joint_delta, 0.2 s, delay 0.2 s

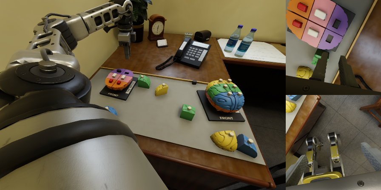R joints 136 48 -98 120 -50 98 -107, 299 -165 1103, 0 0 -100, 0 -100 0, 110. L joints 68 84 -59 71 -95 97 125, 374 602 929, 0 0 -100, 66 75 0, 24. Torso joints 356. Base. Head 54 45. Camera 88 66 1232, 41 58 -71, 81 -58 0

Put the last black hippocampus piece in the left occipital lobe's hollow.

L505451504491477506607500 B500500500
